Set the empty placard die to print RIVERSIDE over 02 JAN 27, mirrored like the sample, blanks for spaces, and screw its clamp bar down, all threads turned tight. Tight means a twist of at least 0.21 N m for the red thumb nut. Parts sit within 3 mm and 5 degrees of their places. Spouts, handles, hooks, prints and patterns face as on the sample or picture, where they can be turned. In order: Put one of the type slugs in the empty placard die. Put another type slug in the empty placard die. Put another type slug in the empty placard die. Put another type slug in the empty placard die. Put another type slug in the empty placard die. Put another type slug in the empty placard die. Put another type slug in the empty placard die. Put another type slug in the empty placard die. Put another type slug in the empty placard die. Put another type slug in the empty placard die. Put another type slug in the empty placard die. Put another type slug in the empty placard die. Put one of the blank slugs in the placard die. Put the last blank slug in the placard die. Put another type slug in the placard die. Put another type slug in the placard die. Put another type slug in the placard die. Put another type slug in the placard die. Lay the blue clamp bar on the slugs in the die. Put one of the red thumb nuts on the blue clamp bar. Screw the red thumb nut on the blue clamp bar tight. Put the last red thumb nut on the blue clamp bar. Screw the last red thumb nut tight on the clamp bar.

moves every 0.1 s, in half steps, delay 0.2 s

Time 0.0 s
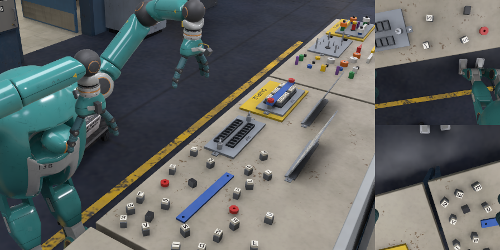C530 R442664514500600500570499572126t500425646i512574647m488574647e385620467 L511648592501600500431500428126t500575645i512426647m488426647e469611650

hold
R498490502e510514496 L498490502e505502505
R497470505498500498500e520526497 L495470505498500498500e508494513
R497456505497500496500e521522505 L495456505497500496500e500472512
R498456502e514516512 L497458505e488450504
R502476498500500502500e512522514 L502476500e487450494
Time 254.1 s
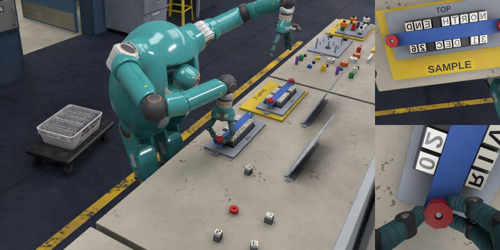C530 R544718609499600501598501478020t500481645i512518646m488518646e482668569 L619672736500600500433500425126t500575645i512426647m488426647e578645791

R500498498500542500500
R500500498500534500500
R500500498500532500500
R500498498500530502500
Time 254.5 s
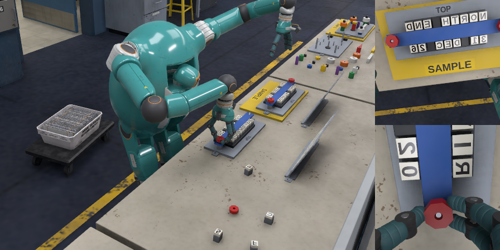C530 R544718609499600501583501445020t500481645i512518646m488518646e482669569 L619672736500600500433500425126t500575645i512426647m488426647e578645791

R500498500498530502500
R500500500498530500500
R500498498500530500500
R500498498500528500500
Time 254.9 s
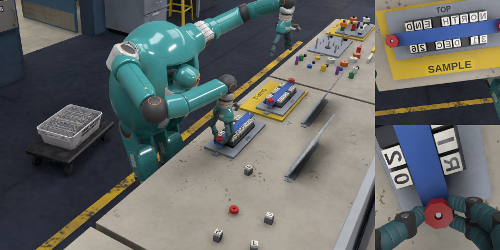C530 R544718609498600501569502428020t500480645i512518646m488518646e482670570 L619672736500600500433500425126t500575645i512426647m488426647e578645791

R500500498500522500500
R500498498500516500500
R500498498500512502500e500492498
R500498498500510502500
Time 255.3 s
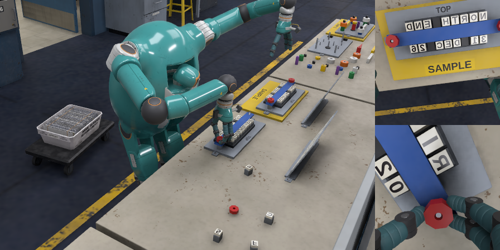C530 R545718609499600501554501416021t500480645i512518646m488518646e482671570 L619672736500600500433500425126t500575645i512426647m488426647e578645791

R500498498500510500500
R500500498500512500500
R500498498500512500500
R500498498500512500500
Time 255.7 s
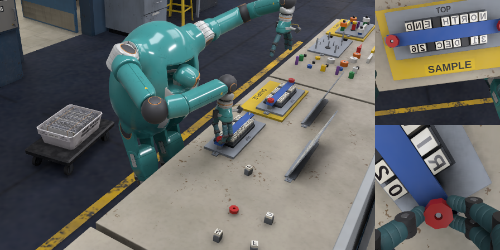C530 R545718609498600501548501412021t500480645i512518646m488518646e482670570 L619672736500600500433500425126t500575645i512426647m488426647e578645791

R500500500500496500500
hold
hold
hold
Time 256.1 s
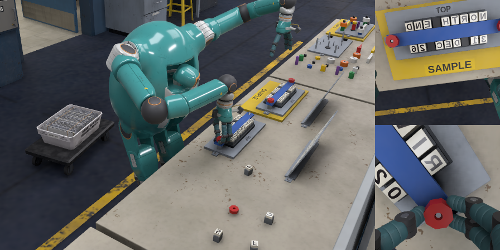C530 R545718609499600501544501410021t500480645i512518646m488518646e482670570 L619672736500600500433500425126t500575645i512426647m488426647e578645791

hold
Rt500513495i500491497m500491497
Rt500499500i500499500m500499500
Rt500499500i500501500m500501500
Rt500498500i500502500m500503500
Rt500497500i500504500m500504500
Rt500496500i500505500m500505500
Rt500496500i500506500m500504500
Ri500504500
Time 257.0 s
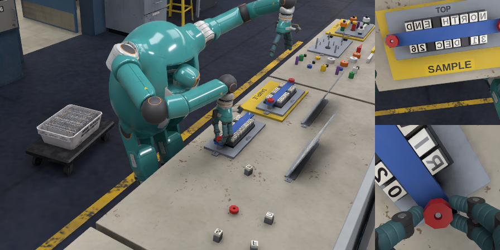C530 R545718609499600501546501411027t500477645i512521646m488521646e482670570 L619672736500600500433500425126t500575645i512426647m488426647e578645791

Rm500502500
hold
R500494500
R500482500
R500466500e503474495
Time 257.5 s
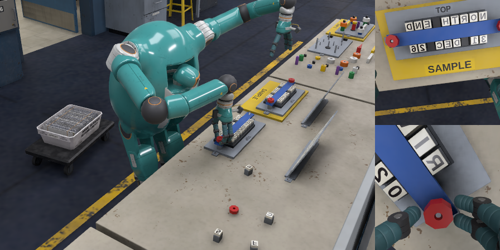C530 R545718609498600501545501411036t500473645i512526646m488525646e482670570 L619672736500600500433500425126t500575645i512426647m488426647e578645791

R500452500e503452493
R500452500e503450495
R502460498
R500478500
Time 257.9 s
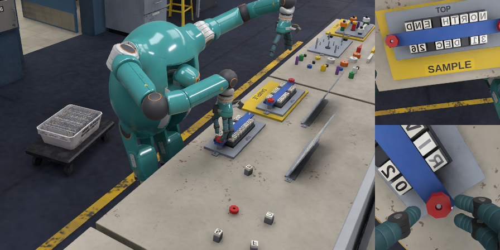C530 R544712609499600501546501411036t500473645i512526646m488526646e483664569 L619672736500600500433500425126t500575645i512426647m488426647e578645790

R500488500
hold
hold
hold
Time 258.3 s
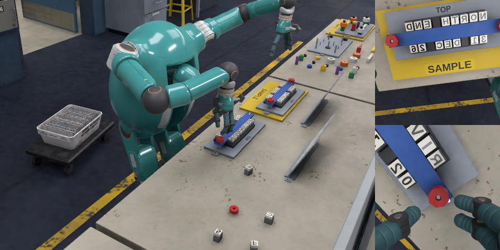C530 R545706609499600501546501411036t500473645i512526646m488526646e483660569 L619672736500600500433500425126t500575645i512426647m488426647e578645791

B504501500
B516503502
B532505503
B545507504
R509506493 B550508505
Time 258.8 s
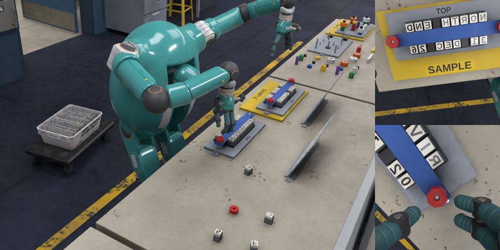C530 R546705609499600500546501411036t500473645i512526646m488526646e486660567 L620671736501600500433500425126t500575645i512426647m488426647e580645789

B548508505
B537507504
B522504502
hold
